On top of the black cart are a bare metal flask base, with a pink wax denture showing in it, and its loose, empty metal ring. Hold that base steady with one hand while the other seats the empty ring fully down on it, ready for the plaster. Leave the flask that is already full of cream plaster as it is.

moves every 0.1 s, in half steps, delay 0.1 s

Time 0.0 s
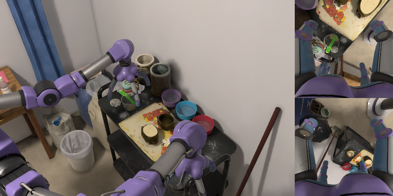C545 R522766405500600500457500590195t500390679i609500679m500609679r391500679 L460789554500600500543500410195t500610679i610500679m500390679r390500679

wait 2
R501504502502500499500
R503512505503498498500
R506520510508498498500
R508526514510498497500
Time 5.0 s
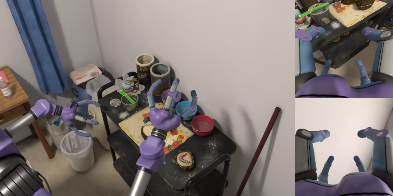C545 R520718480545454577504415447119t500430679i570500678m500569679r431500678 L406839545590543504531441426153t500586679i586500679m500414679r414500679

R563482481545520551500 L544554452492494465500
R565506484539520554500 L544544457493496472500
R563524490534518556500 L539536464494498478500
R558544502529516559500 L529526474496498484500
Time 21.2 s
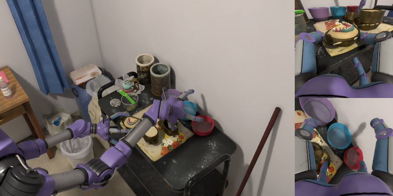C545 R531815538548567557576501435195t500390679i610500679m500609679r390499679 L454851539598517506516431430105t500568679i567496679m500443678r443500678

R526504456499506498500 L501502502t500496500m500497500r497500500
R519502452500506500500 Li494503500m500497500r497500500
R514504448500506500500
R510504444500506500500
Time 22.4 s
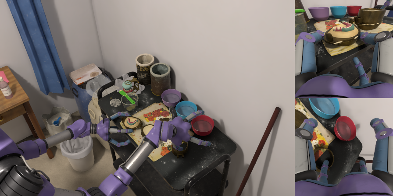C545 R536816500556567550566501425195t500390679i610500679m500609679r392500680 L454851539598517506517431430111t500569679i568498679m500438678r438500678

R471502445498504501500
R470502448r495501498
R470502450500502500500
R470502455
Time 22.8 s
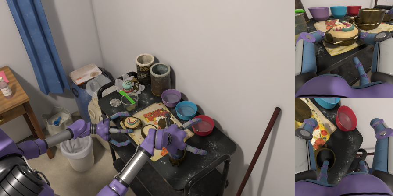C545 R530816490557567548564500423195t500390679i610500679m500609679r391501679 L454851539598517506516431430111t500569679i568498679m500438678r438500678

R468502460
R467502466r497500499
R466500469
R471500473500502500500
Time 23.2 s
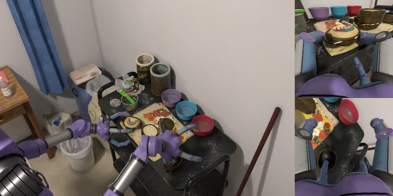C545 R523816481557567548564500423195t500390679i610500679m500609679r390501679 L454851539598517506516431430111t500569679i568498679m500438678r438500678

R477496479r497499498
R486484487
R495468496
R502452503r499500500
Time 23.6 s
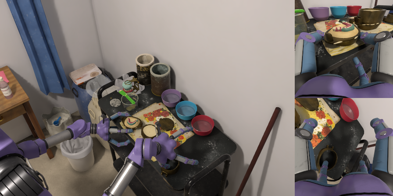C545 R519813478558567547563500423195t500390679i610500679m500609679r388500677 L454851539598517506517431430111t500569679i568498679m500438678r438500678

R506440506r502500501
R507446505
R504462502
R501480502
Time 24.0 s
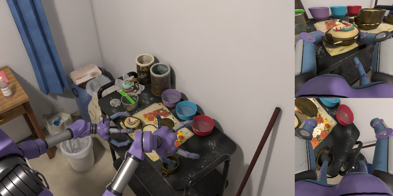C545 R520803479558567547563500423195t500390679i610500679m500609679r389500678 L454851539598517506517431430111t500569679i568498679m500438678r438500678

hold
hold
hold
R500502500495496498500t500512500i488500500m500488500r513500501
R499504498486490496500
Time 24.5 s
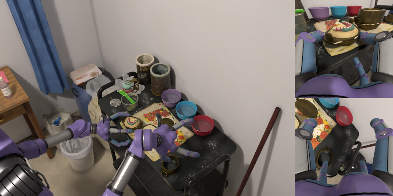C545 R520801479557567547564500423195t500391679i610500679m500609679r390500678 L454851539598517506517431430111t500569679i568498679m500438678r438500678

R496506498478482494500t500511500i489500500m500489500r512500500
R496508498471474493500t500506499i489500499m500490499r510500499
R494512497464466493500t500505500i488500500m500489500r510500500
R493516495457458492500t500505500i488500500m500489500r511500500
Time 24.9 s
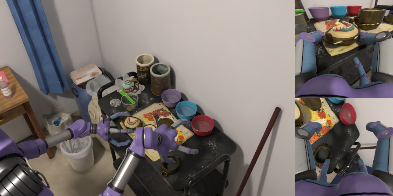C545 R520803478555571544572487432171t500404679i595500679m500595679r405500679 L454851539598517506517431430111t500569679i568497679m500438678r438500678

R493516495451452491500t500506500i487500500m500488500r512500500
R493516495452448493500t500508500i488500500m500488500r511500500
R491516496453446494500t500509500i488500500m500489500r512500500 L500500500
R493518495454444496500t500509500i495500500m500490500r511500500
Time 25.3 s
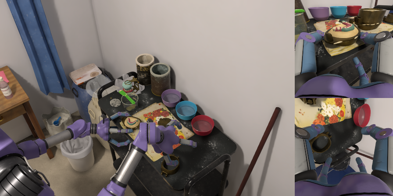C545 R517807477545582535589462476146t500413679i578500679m500579679r420500679 L454851539598518506517431430111t500569679i568497679m500438678r438500678

R491518496455442498500t500509500i495500500m500495500r505500500
R493518495457442501500t500509500i496500500m500495500r505500500
R493518495460440502500t500509500
R493516495463438503500t500499500i496500500m500496500r505500500
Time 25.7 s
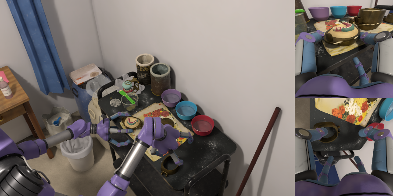C545 R515811475534591523587460528127t500425679i572500679m500571679r429500679 L454851539598518506517431430111t500569679i568497679m500438678r438500678

R492518493464438505500t500503500i490500499m500490499r510500499
R493518495465438508500i498500500m500498500r502500500
R493518495466436510500t500508499i494500499m500494499r506500499
R493518495469434511500t500503500i505500501m500505501r495500501
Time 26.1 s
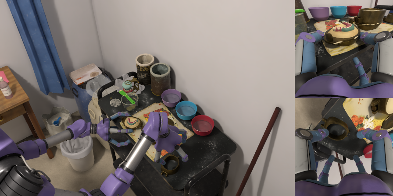C545 R513815474523596513568474569117t500428679i565500678m500564679r436500679 L454851539598518506517431430111t500569679i568497679m500438678r438500678

R491518496473434513500m500505500r495500500
R491518496475436516500
R493518495478436517500i502500500
R493516495479440516500
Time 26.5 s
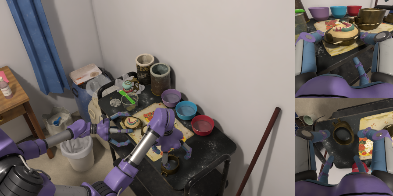C545 R511819472509600499521499598119t500431679i569500679m500569679r431500679 L454851539598518506517431430111t500569679i568497679m500438678r438500678

R494514497484450516500
R495512498487460514500
R496508498492470509500
R497504499497482506500
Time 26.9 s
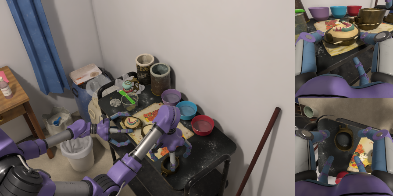C545 R509822471500599490485510598120t500430679i570500679m500570679r430500679 L454851539598518506517431430111t500569679i568497679m500438678r438500678

R500502500499492503500
hold
hold
hold
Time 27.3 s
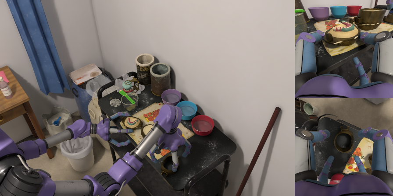C545 R509823471499599489479511597120t500430679i570500679m500570679r430500679 L454851539598518506517431430111t500569679i568497679m500438678r438500678

R499510498t500501500i499500500m500499500r501500500
R497520499
R497532499
R498538501500498500500
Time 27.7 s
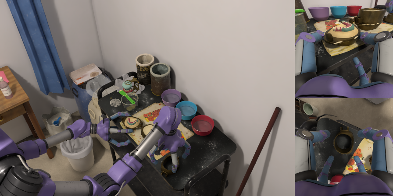C545 R509826471499599489479511597118t500431679i569500679m500569679r431500679 L454851539598518506517431430111t500569679i568497679m500438678r438500678

R500542500
R500540500
R500530500
R499520498
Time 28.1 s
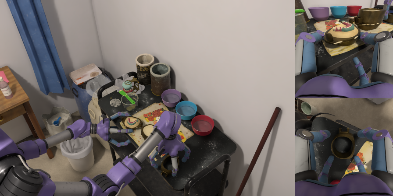C545 R509835471498599488478511597118t500431679i569500679m500569679r431500679 L454851539598518506517431430111t500569679i568497679m500438678r438500678

hold
hold
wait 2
Rt500506500i494500500m500494500r506500500
Rt500512500i488500500m500488500r512500500
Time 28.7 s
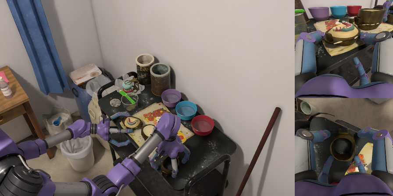C545 R508836470499599489478511597118t500431679i569500679m500569679r431500679 L454851539598518506517431430111t500569679i568497679m500438678r438500678

Rt500512500i488500500m500488500r512500500
Rt500512500i488500500m500488500r512500500
Rt500511500i488500500m500488500r512500500
Rt500503499i495500499m500496499r504500499
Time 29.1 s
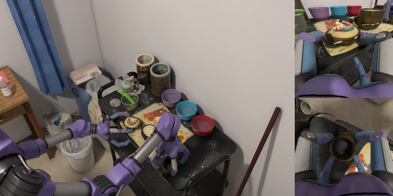C545 R508836470499599489478511597090t500446679i555500679m500556679r444500679 L454851539598518506517431430111t500569679i568497679m500438678r438500678

Rt500507498i489500497m500489497r511500497
Rt500513495i481500493m499480493r520500493
Rt500516494i477500492m499476492r524500492
R501490502t500516495m499477493
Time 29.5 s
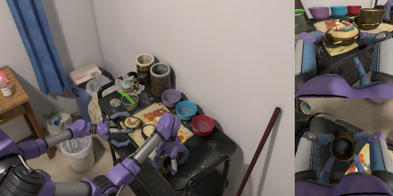C545 R508836470499599489478511597086t500448679i552500679m501554678r446500678 L454851539598518506517431430111t500569679i568497679m500438678r438500678

R501478502
R500464500
R500456500i479499493
R500460500
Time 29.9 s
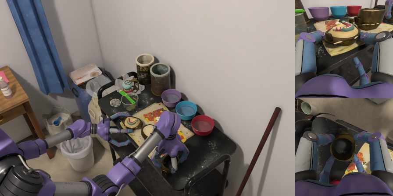C545 R508832470499599489478511597085t500449678i552501678m501553678r446500678 L454851539598518506517431430111t500569679i568497679m500438678r438500678

R500470500
R500486500
hold
hold
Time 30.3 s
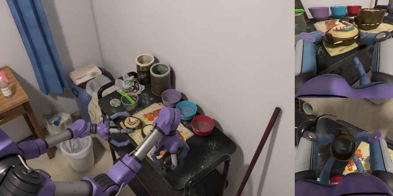C545 R508826470499599489478511597085t500449678i552501678m501553678r446500678 L454851539598518506517431430111t500569679i568497679m500438678r438500678

hold
R497492506500504500500i479498493m498477493r523501493
R492484514502508499500
R483476526502514496500
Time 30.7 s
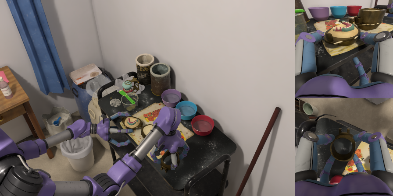C545 R508825471499599489479511597085t500449678i552501678m501553678r446500678 L454851539598518506517431430111t500569679i568498679m500438678r438500678

R473472538502522496500
R462468554503532498500
R452466569504540500500
R442470584503548501500
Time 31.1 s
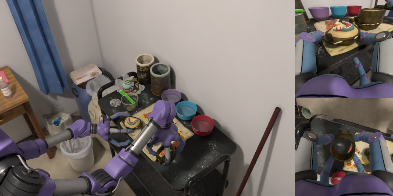C545 R501819481499600492499508600085t500449678i552501678m501553678r446500678 L454851539598518506517431430111t500568679i568497679m500438678r438500678

R438476593501554502500
R433486597499558503500
R433490600501560502500
R431494601501562502500
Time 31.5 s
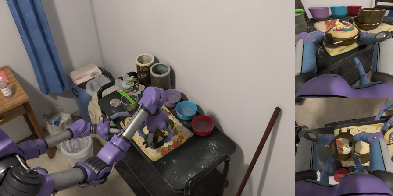C545 R487815500495600493539508592085t500449678i552501678m501553678r446500678 L454851539598518506517431430111t500568679i568497679m500438678r438500678

R431498601502562503500t500515496i479497494m497477493
R432504598502562503500
R436508594501560502500
R441512586501552502500
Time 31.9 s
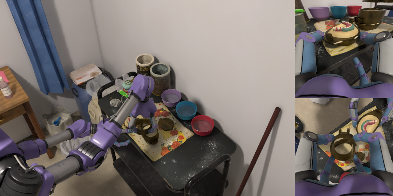C545 R474815519491599496572510569085t500448678i552500678m501553678r446500678 L454851539598518506517431430111t500569679i568498679m500438678r438500678

R447514576501542502500
R458514560501532502500
R470512545503522501500
R482510529
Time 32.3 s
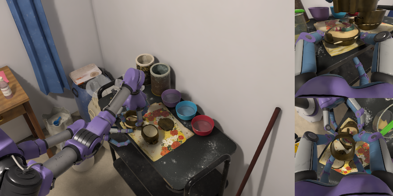C545 R462818536488599498591512540085t500448678i552500678m501553678r446500678 L454851539598518506517431430111t500569679i568498679m500438678r438500678

R489506518
R498502508502500499500t500515495m496478493r523502493
hold
hold
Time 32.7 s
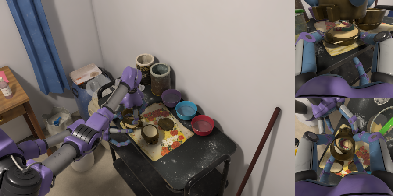C545 R460820540489599499592511537085t500448678i552500678m501553678r446500678 L454851539598518506517431430110t500568679i568498679m500438678r438500678

hold
R500502500
R503506501
R503510501500498500500
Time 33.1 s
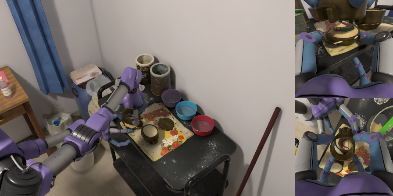C545 R460820540489599499592511537085t500448678i552500678m501553678r446500678 L454851539598518506517431430110t500568679i568498679m500438678r438500678

R505514502
R503518501
R503520501
R501518502
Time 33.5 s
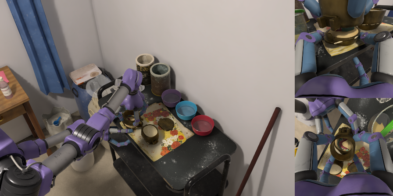C545 R460823540489599499592511538085t500448678i552500678m500553678r446500678 L454851539598518506517431430110t500568679i568498679m500438678r438500678

R501516502
R500516500
R500516500
R500512500i479496493m495478493
